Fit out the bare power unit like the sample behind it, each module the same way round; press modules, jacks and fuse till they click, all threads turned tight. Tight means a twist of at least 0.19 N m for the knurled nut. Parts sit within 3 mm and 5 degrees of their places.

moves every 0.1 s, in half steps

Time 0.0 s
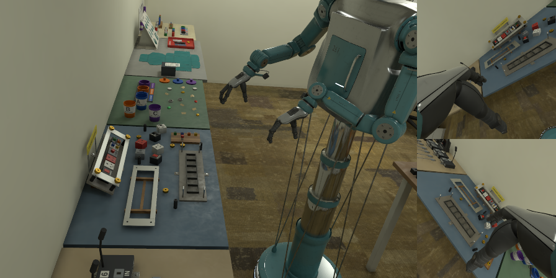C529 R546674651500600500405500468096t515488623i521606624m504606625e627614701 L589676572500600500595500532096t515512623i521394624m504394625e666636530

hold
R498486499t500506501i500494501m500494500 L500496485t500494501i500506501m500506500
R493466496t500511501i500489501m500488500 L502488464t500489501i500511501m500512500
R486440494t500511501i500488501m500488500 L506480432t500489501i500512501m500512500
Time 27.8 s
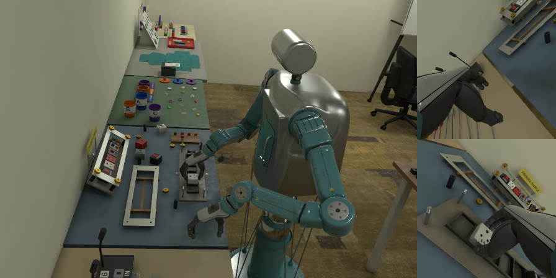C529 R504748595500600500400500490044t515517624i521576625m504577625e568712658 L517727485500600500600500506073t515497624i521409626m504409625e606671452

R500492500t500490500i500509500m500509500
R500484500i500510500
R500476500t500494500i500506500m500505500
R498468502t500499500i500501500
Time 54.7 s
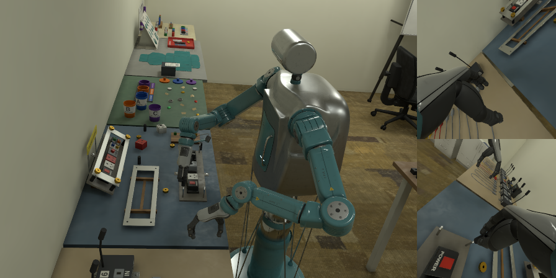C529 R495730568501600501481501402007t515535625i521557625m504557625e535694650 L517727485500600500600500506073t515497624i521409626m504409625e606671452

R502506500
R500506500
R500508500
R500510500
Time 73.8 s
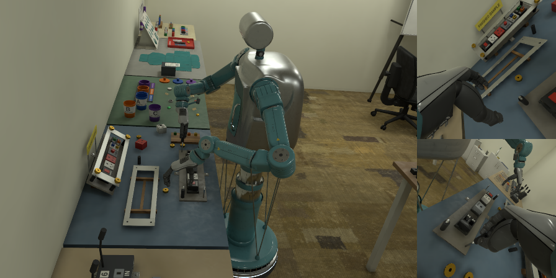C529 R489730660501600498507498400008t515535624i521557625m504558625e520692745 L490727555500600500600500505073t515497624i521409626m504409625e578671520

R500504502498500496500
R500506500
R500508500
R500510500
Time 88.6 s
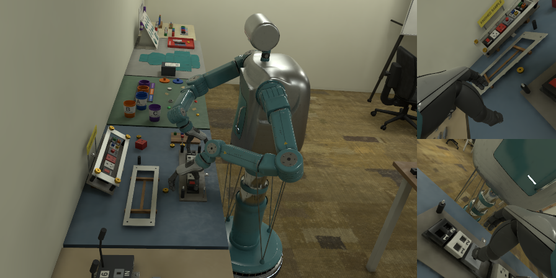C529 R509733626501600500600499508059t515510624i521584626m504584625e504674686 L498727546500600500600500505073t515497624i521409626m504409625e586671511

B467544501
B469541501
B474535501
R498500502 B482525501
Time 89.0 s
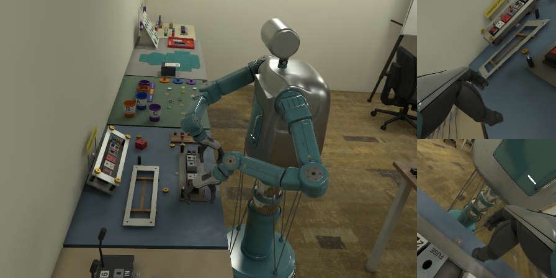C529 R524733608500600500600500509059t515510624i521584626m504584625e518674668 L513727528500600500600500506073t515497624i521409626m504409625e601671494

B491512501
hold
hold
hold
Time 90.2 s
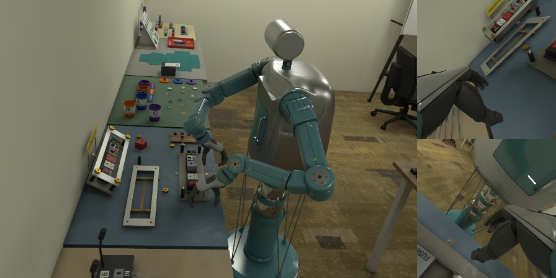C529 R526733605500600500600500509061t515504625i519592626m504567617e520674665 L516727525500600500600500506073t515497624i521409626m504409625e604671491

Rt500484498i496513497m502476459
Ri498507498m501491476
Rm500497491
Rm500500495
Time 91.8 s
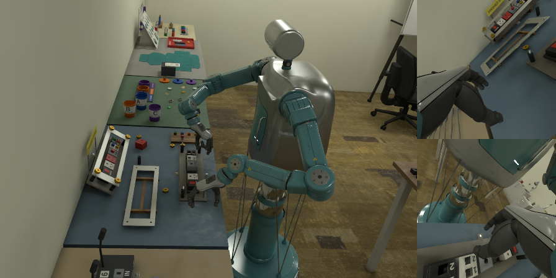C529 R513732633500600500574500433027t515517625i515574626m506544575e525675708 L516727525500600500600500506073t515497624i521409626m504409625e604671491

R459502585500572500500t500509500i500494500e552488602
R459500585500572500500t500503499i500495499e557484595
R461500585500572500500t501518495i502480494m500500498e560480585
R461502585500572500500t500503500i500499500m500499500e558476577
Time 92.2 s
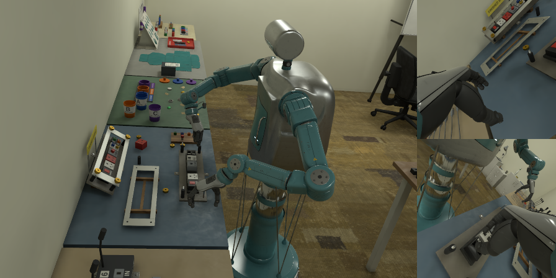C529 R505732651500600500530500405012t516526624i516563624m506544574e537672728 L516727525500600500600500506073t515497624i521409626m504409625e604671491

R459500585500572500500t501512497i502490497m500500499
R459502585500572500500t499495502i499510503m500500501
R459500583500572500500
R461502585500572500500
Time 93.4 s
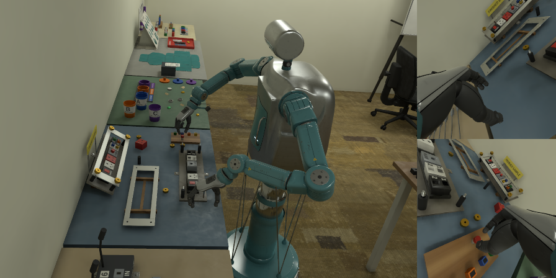C529 R486742691500600500417500444012t515527624i516566626m506544574e558666746 L516727525500600500600500506073t515497624i521409626m504409625e604671491

hold
hold
hold
R502510500
R504520500
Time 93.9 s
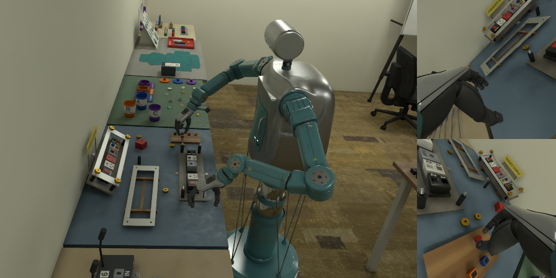C529 R486744691500600500417500444012t515527624i516566626m506544574e558667745 L516727525500600500600500506073t515497624i521409626m504409625e604671491

R502524500
R500520500
hold
hold
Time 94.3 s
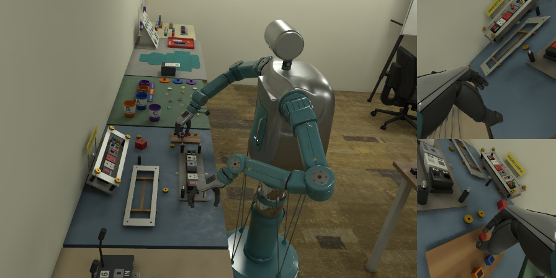C529 R487748691500600500417500444012t515527624i516566626m506544574e558668744 L516727525500600500600500506073t515497624i521409626m504409625e604671491

hold
Rt500506500i500494500
hold
Rt500506500i500493500
Rt500505500i500493500
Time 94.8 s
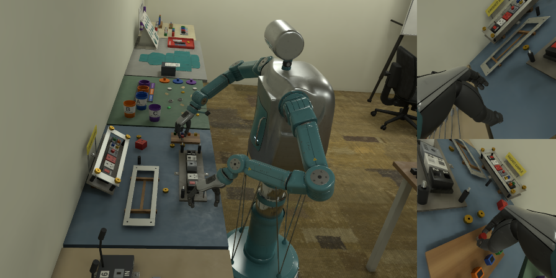C529 R487748691500600500417500444006t515532625i515561626m506544574e558668744 L516727525500600500600500506073t515497624i521409626m504409625e604671491

Rt501503499i501495498
Rt501507498i502492497m500500497
Rt501511496i502489495
Ri501490496m500500497
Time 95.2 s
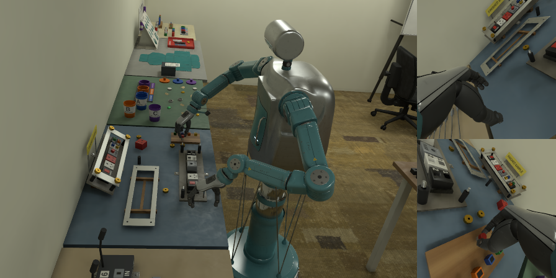C529 R487748691500600500417500444005t515532625i516559625m506544572e558668744 L516727525500600500600500506073t515497624i521409626m504409625e604671491

Rt501512497i501489497m500500497
Rt501512497m500500497
R500490500m500500497
R500470500
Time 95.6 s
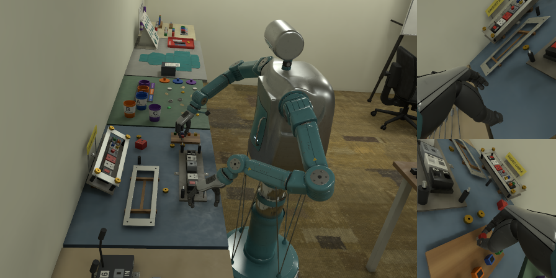C529 R487747691500600500417500444004t515533624i516559626m506544569e558668744 L516727525500600500600500506073t515497624i521409626m504409625e604671491

R501442490t501511497i502489496m500500497
R504416470
R513418437
R522442401m500500497e473512482
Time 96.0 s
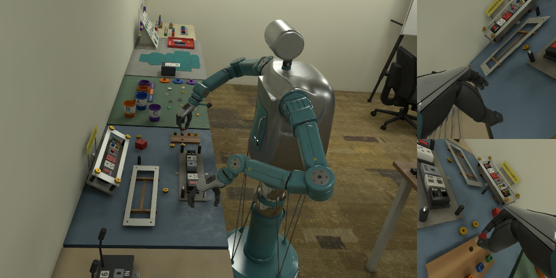C529 R488733684500600500417500444004t515533625i516559626m506544566e558664746 L516727525500600500600500506073t515497624i521409626m504409625e604671491

R528470376e457536463
R529488366e448554446
R529498364498500502500m500501498e445564431
R529500364e446566420
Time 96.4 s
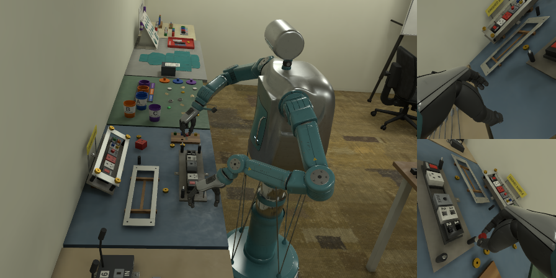C529 R493729657500600500417499444004t515533625i516559626m506544564e548674736 L516727525500600500600500506073t515497624i521409626m504409625e604671491

R529500366e447562408
R528502368e452558398
R525510380e464550399
R522520399e477542412
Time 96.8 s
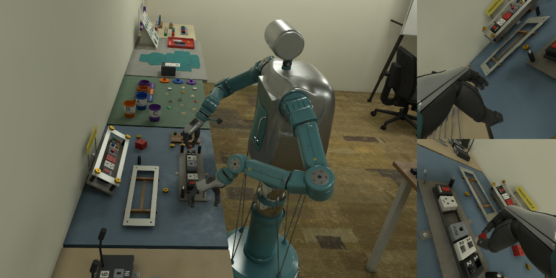C529 R499729630499600499417499444005t515533625i516559626m506545563e538686715 L516727525500600500600500506073t515497624i521409626m504409625e604671491

R515530433e493532439
R509538467e504522470
R503530490
R500514498498500502500
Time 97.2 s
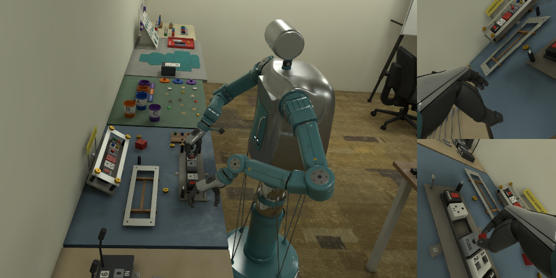C529 R501736621499600499417499444005t515533625i516559626m506545563e537691707 L516727525500600500600500506073t515497624i521409626m504409625e604671491

R500504500
hold
hold
R500502502500500498500
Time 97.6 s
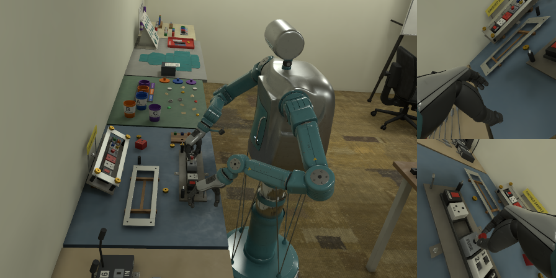C529 R501737621499600498417498444005t515533625i516559626m506545563e538691707 L516727525500600500600500506073t515497624i521409626m504409625e604671491

R500504502500500496500
R500504502
R500504500
R500506500
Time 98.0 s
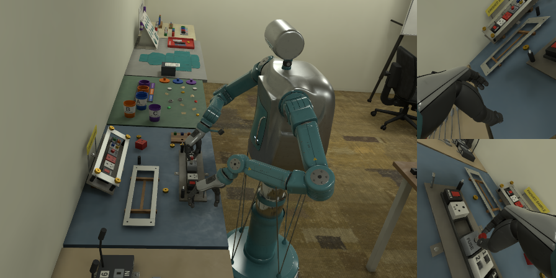C529 R501737621500600499417499444005t515533625i516559626m506545563e538691707 L516727525500600500600500506073t515497624i521409626m504409625e604671491

R500508500
R500510500
R500510500
hold
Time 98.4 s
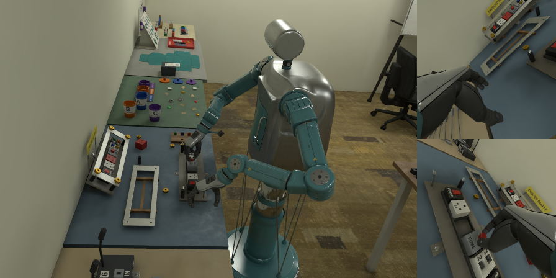C529 R501739621500600499417500444005t515533625i516559626m506545563e538692707 L516727525500600500600500506073t515497624i521409626m504409625e604671491

hold
hold
R500506500
R500512500
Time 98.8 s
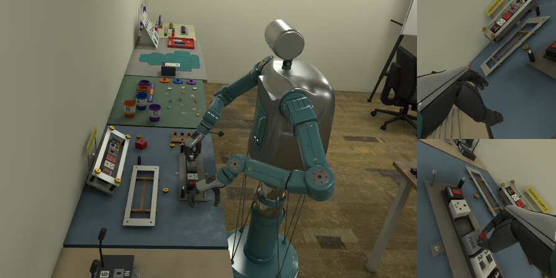C529 R501740621500600499417499444005t515533625i516559626m506545563e539692707 L516727525500600500600500506073t515497624i521409626m504409625e604671491

R500516500
R502520502500500498500
R502520504t502512497i501490497
hold
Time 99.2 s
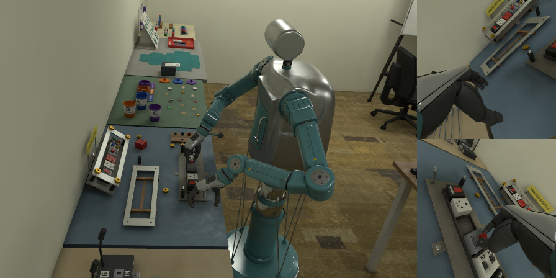C529 R501742621501600498417500444005t515533625i516559626m506545563e539693707 L516727525500600500600500506073t515497624i521409626m504409625e604671491

hold
R500506500t502508498i501492498
R500504500t501503499i501497499
R500502500t500499500i500500499
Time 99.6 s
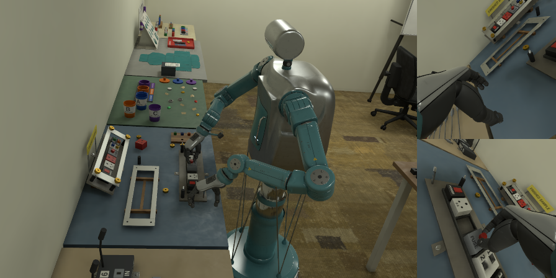C529 R501742621501600498417500444005t515532625i516560626m506545563e539693707 L516727525500600500600500506073t515497624i521409626m504409625e604671491

Rt500498500i500501500
Rt500498500i500502500
R500496500t500497500
R500482500t500496500i499505500m500500502
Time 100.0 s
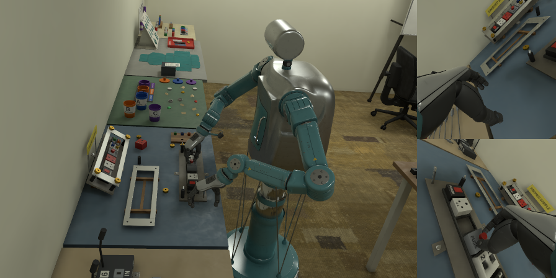C529 R501742621501600499417500444009t515530625i516562626m506545563e539693707 L516727525500600500600500506073t515497624i521409626m504409625e604671491

R500470500t500498500m500501504
R500470502i499503500m500499505
R502478502m500498507
R513488513m500499505
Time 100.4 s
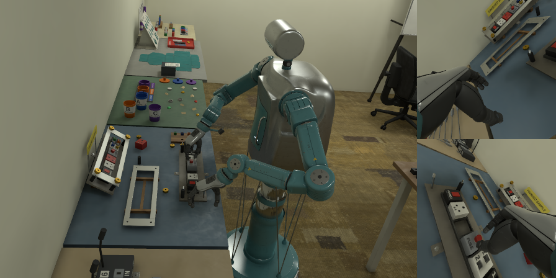C529 R501736621501600499417500444012t514528625i515566626m507544569e538691707 L516727525500600500600500506073t515497624i521409626m504409625e604671491

R524496522m500501504
R521500520m500500502
Rm500500502
hold
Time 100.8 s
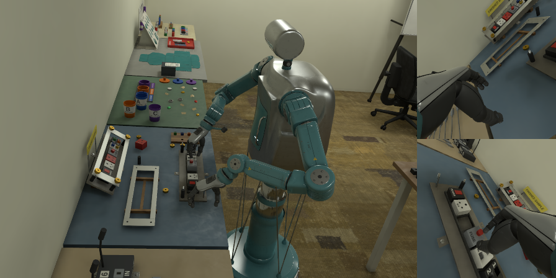C529 R505736624501600498417500444012t515528625i515566626m507544572e540691711 L516727525500600500600500506073t515497624i521409626m504409625e604671491

Rm500500502
hold
R500506502
R502516502502500502500
R504524502504500502500
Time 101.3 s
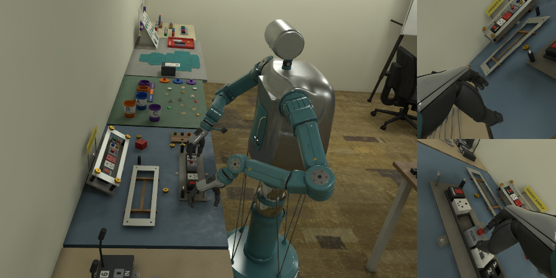C529 R505738625501600499417500444012t515528625i515566626m507544574e541692711 L516727525500600500600500506073t515497624i521409626m504409625e604671491

R504528504504500498500e500504496
R506534506e500502498
R505540508506502494500
R509540509i500503501
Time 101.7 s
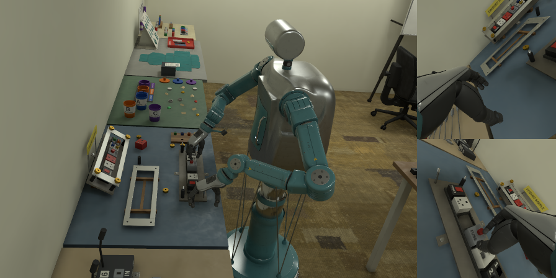C529 R505740625500600500417500445011t515528625i515563625m507544574e541692710 L516727525500600500600500506073t515497624i521409626m504409625e604671491

hold
R509530509
Ri500504502
Ri500505502
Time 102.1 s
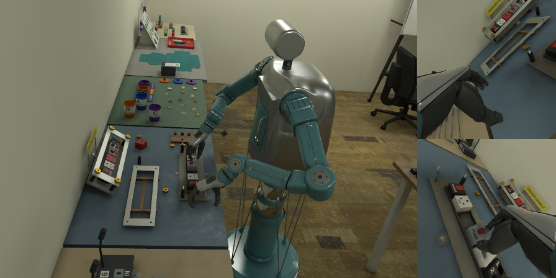C529 R505740625499600500416499445011t515528625i515563625m507544574e541692710 L516727525500600500600500506073t515497624i521409626m504409625e604671491

hold
Ri500506502
R508528507
R504514502502500494500i499506502
R502498498500498498500i499507502
R500484496
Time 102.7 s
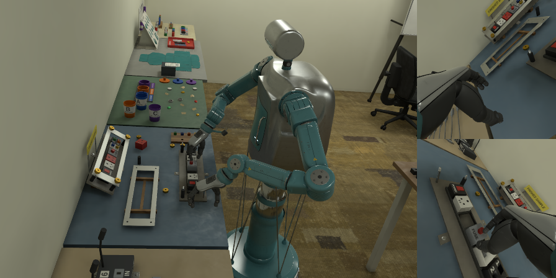C529 R505739625499600500417499444013t515528625i515568627m507544574e541692711 L516727525500600500600500506073t515497624i521409626m504409625e604671491

R498470500
R490464521500504498500i500498499
R482470551500508498500i501496499
R469480584500514500500i500496499
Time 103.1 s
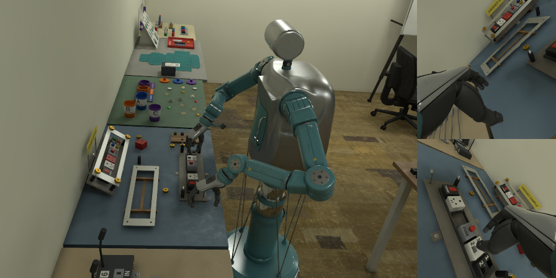C529 R502733632500600500415500448013t515528625i515567626m507544574e540689714 L516727525500600500600500506073t515497624i521409626m504409625e604671491

R457490611502520500500e526458578
R452498625500524500500e532452583
R452500629500524500500e538450577
R452502629500524500500e539452567
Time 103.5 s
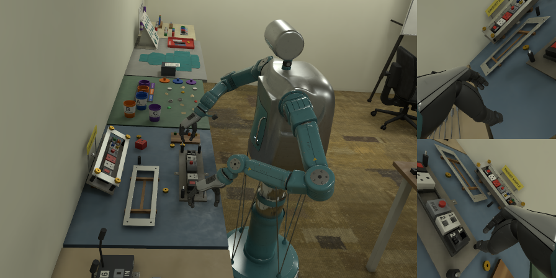C529 R493732658500600500407500463012t515528625i515566626m507544574e547680731 L516727525500600500600500506073t515497624i521409626m504409625e604671491

R450500628500524500500
R452502627500524500500
R452502627502524500500
R452506625502524500500
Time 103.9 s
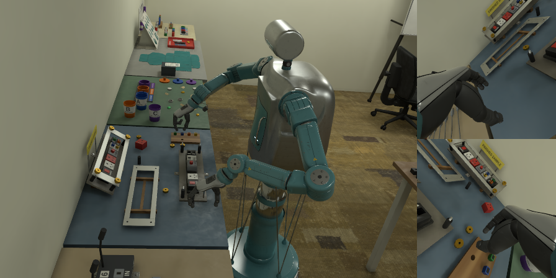C529 R483732684500600500402500479012t515528625i515566626m507544574e555671742 L516727525500600500600500506073t515497624i521409626m504409625e604671491

R455512619500524500500
R464530596500520500500
R475546568500516500500
R487550535500510500500
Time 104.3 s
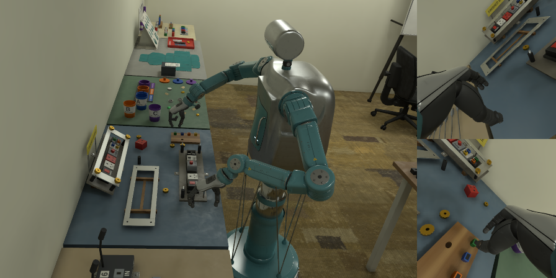C529 R476739703501600500400501493012t515528625i515566626m507544574e558668744 L516727525500600500600500506073t515497624i521409626m504409625e604671491

R495542512502506500500
R500524500
R500508500
hold
hold
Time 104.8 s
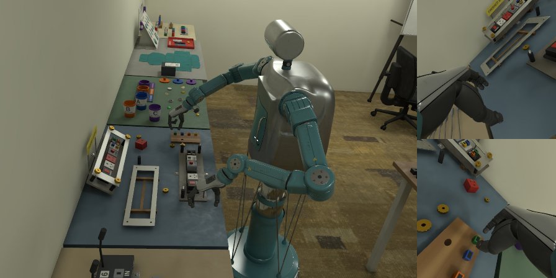C529 R476744703501600500400501494012t515528625i515566626m507544574e557671743 L516727525500600500600500506073t515497624i521409626m504409625e604671491

R500516498500500502500
R502532500
R502538500e497512492
R500532500
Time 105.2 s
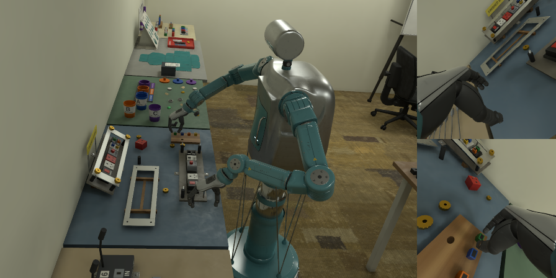C529 R476749703500600500400500494012t515528625i515566626m507544574e557673742 L516727525500600500600500506073t515497624i521409626m504409625e604671491

R500520500
hold
Rt501500500
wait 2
R502502500
R502498500
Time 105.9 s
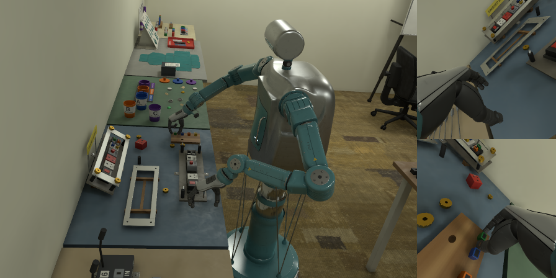C529 R476750703499600500400500494012t515528625i515566626m507544574e557674741 L516727525500600500600500506073t515497624i521409626m504409625e604671491

R500498500
Ri501499499
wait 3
Rt500505500i500498501
hold
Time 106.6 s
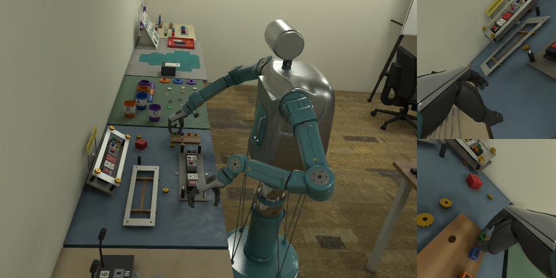C529 R476750703500600500400500494011t515529625i516565625m507544574e557674741 L516727525500600500600500506073t515497624i521409626m504409625e604671491

Rt500505500i500497501
Rt500505500i500494500
Rt499500500i500494500
Rt500501499i500497499
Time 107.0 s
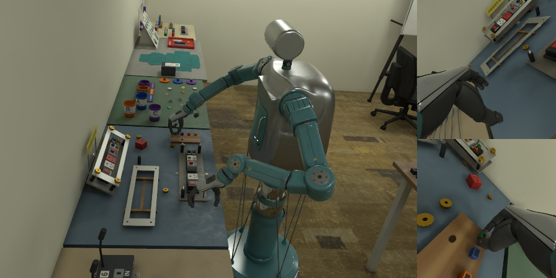C529 R476750703500600500400500494005t515533625i516561626m507544574e557674741 L516727525500600500600500506073t515497624i521409626m504409625e604671491

Rt501506498i501495498m500500499
Rt501511497i501492497m500500497
Rt501513497i501490497
Rm500500497
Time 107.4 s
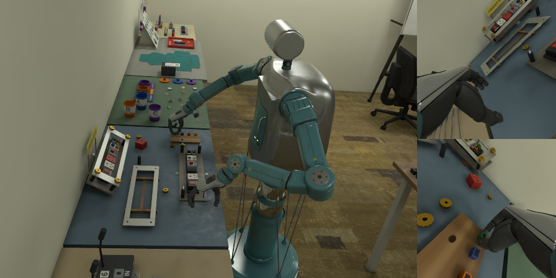C529 R476750703500600500400500494003t515534624i516560626m507544572e557674741 L516727525500600500600500506073t515497624i521409626m504409625e604671491

Rt501511497m500500497
Ri502489496m500500497
R500488500500498500500m500500497
R500470500500496500500
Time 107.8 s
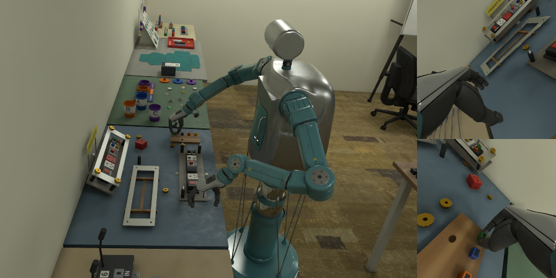C529 R476750703500600500400500494003t515534624i516560625m507544568e557673741 L516727525500600500600500506073t515497624i521409626m504409625e604671491

R503446492498482500500t501510497m500500497
R508424481498458500500
R518420455500438500500
R530436424500428500500m500500497
